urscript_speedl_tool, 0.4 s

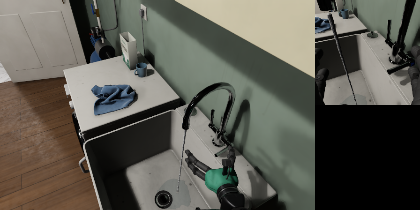R 171 613 401, -10 27 96, 99 0 10, 126, tips 18 -75 146, 18 74 146, -18 75 146, -18 -74 146. Camera 1617, -1 68 73, 100 1 0

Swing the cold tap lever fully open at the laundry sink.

speedl(in_tool([-0.005, -0.033, -0.100, -0.01, 0.09, 0.00]), a=5)
rq_move(0)
set_thumb([0.000, 0.000, 0.000])
set_index([0.000, 0.000, 0.000])
set_middle([0.000, 0.000, 0.000])
set_ring([0.000, 0.000, 0.000])
